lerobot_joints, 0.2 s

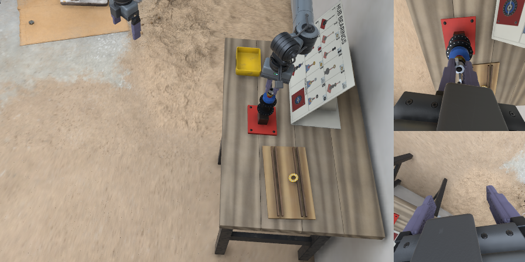R joints 29 -8 -14 65 2 -95 15, 579 -93 1096, 0 0 -100, 0 -100 0, 94. L joints 0 -4 39 95 -52 -94 -141, 362 405 1017, 0 0 -100, -44 90 0, 17. Torso joints 736. Base. Camera 1227 813 2153, -41 -35 -84, -70 72 5
{"right_j1.pos": 29.2, "right_j2.pos": -7.9, "right_j3.pos": -14.2, "right_j4.pos": 65.3, "right_j5.pos": 1.7, "right_j6.pos": -95.5, "right_j7.pos": 14.5, "right_grip.pos": 100, "left_j1.pos": 0.2, "left_j2.pos": -3.8, "left_j3.pos": 39.2, "left_j4.pos": 94.6, "left_j5.pos": -52.2, "left_j6.pos": -94.0, "left_j7.pos": -141.1, "left_grip.pos": 18, "t1.pos": 736.4, "forward.pos": 0.0, "left.pos": 0.0, "turn_left.pos": 0.0}

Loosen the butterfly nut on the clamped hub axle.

{"right_j1.pos": 29.2, "right_j2.pos": -7.9, "right_j3.pos": -14.2, "right_j4.pos": 65.3, "right_j5.pos": 1.7, "right_j6.pos": -95.5, "right_j7.pos": 14.6, "right_grip.pos": 100, "left_j1.pos": -1.4, "left_j2.pos": -4.0, "left_j3.pos": 36.8, "left_j4.pos": 96.1, "left_j5.pos": -41.5, "left_j6.pos": -93.6, "left_j7.pos": -125.0, "left_grip.pos": 0, "t1.pos": 736.3, "forward.pos": 0.0, "left.pos": 0.0, "turn_left.pos": 0.0}
